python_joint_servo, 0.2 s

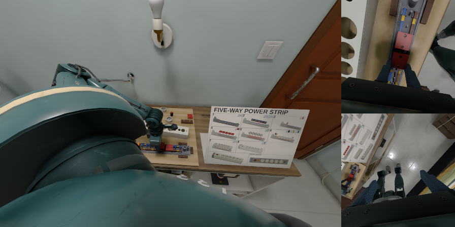R joints 134 48 -104 111 -57 98 -118, 367 -196 437, 0 0 -100, 0 -100 0, 110. L joints 48 85 -90 131 57 -63 8, 250 335 59, 0 0 -100, -73 -69 0, 35. Torso joints 450. Base. Head 47 45. Camera 85 60 601, 48 52 -70, 73 -68 0
right.servo_j([2.334, 0.845, -1.818, 1.945, -0.987, 1.706, -2.065])
right.gripper.move(0.110)
left.servo_j([0.836, 1.489, -1.563, 2.291, 1.001, -1.091, 0.131])
left.gripper.move(0.035)
torso.move(0.450)
base.move(0.000, 0.000, 0.000)
head.move(0.824, 0.778)

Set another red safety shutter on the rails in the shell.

left.servo_j([0.832, 1.485, -1.565, 2.286, 0.995, -1.088, 0.134])
left.gripper.move(0.000)
